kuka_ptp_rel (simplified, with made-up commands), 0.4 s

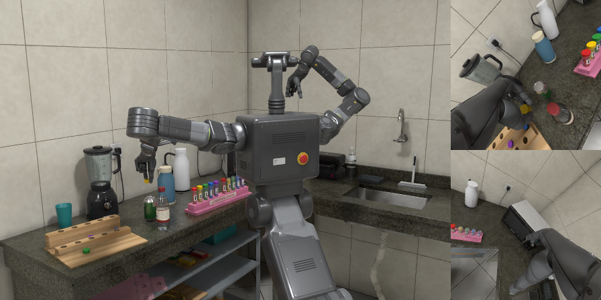R joints 126 63 -72 102 -88 106 -142, 389 -328 540, 0 0 -100, 100 0 0, 96, tips 15 -12 123, 21 106 124, 4 106 125, -13 107 122, -28 104 102. L joints 50 115 -61 133 73 -40 37, 308 430 224, -1 1 -100, -100 -4 1, 16, tips 15 -30 124, 23 -57 125, 6 -65 125, -10 -43 57, -22 -42 52. Torso joints 329. Base. Camera -1383 804 681, 90 -39 -19, -40 -92 -1

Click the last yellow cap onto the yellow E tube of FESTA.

R: PTP_REL {A1 -0.18, A2 0.19, A3 -0.05, A4 0.25, A5 -0.02, A6 -0.18, A7 0.05}
L: PTP_REL {A1 1.03, A2 -24.46, A3 10.45, A4 2.88, A5 -11.17, A6 -26.54, A7 15.83}
L: GRIP(0.9)
SET_torso({t1 1.5})
